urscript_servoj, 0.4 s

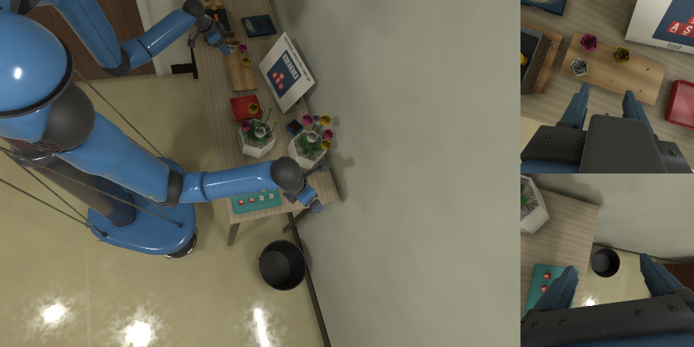R joints 15 14 107 0 -90 144, 590 -352 1033, 49 -13 -86, 29 -91 30, 94. L joints 25 -1 106 10 -75 -18, 511 378 932, 52 6 -85, 13 -99 0, 52. Torso joints 776. Base. Camera 260 -533 1856, 23 32 -92, 95 -29 14
servoj([0.2604, 0.2421, 1.8616, -0.0038, -1.5759, 2.5058]) # right
rq_move(0) # right
servoj([0.4389, -0.0141, 1.8458, 0.1699, -1.3090, -0.3120]) # left
rq_move(114) # left
set_torso([0.776])
set_base([0.000, 0.000, 0.0000])

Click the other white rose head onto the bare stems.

servoj([0.2617, 0.2418, 1.8616, -0.0031, -1.5755, 2.5050]) # right
servoj([0.5636, 0.0880, 1.6183, 0.2370, -1.2104, -0.4567]) # left
set_base([0.000, 0.000, 0.0001])
